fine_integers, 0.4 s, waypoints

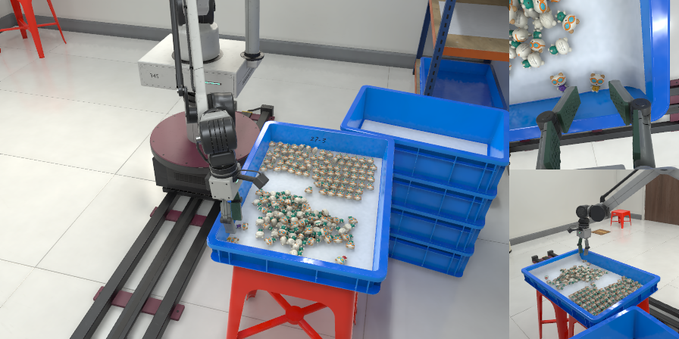R 785 375 536, 1 12 -99, 100 -2 0, 38. Base. Camera 1601 645 1324, -78 -21 -59, -26 97 1
78461,37474,53583,-21764,-21421,-1384,3757,0,0,0

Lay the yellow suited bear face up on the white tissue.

78943,37514,48217,-21763,-21425,-1379,3761,27,0,0
